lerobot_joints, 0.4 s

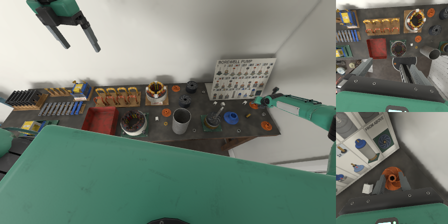R joints 71 47 -116 50 86 -23 -147, 733 -579 23, 49 -14 -86, -26 -97 1, 38. L joints -16 121 30 114 122 -88 36, 460 385 526, 0 0 -100, 0 -100 0, 110. Torso joints 755. Base. Camera 121 12 750, 49 9 -86, 18 -98 0
{"right_j1.pos": 70.9, "right_j2.pos": 47.1, "right_j3.pos": -116.4, "right_j4.pos": 50.2, "right_j5.pos": 86.4, "right_j6.pos": -22.5, "right_j7.pos": -147.3, "right_grip.pos": 35, "left_j1.pos": -15.5, "left_j2.pos": 121.2, "left_j3.pos": 30.0, "left_j4.pos": 113.9, "left_j5.pos": 122.0, "left_j6.pos": -87.7, "left_j7.pos": 35.7, "left_grip.pos": 100, "t1.pos": 755.5, "forward.pos": 0.0, "left.pos": 0.0, "turn_left.pos": 0.0}

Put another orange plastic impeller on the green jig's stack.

{"right_j1.pos": 70.9, "right_j2.pos": 47.1, "right_j3.pos": -116.3, "right_j4.pos": 50.2, "right_j5.pos": 86.5, "right_j6.pos": -22.6, "right_j7.pos": -147.6, "right_grip.pos": 9, "left_j1.pos": -15.6, "left_j2.pos": 121.2, "left_j3.pos": 30.0, "left_j4.pos": 113.8, "left_j5.pos": 122.0, "left_j6.pos": -87.7, "left_j7.pos": 35.7, "left_grip.pos": 100, "t1.pos": 755.5, "forward.pos": 0.0, "left.pos": -0.2, "turn_left.pos": 0.0}
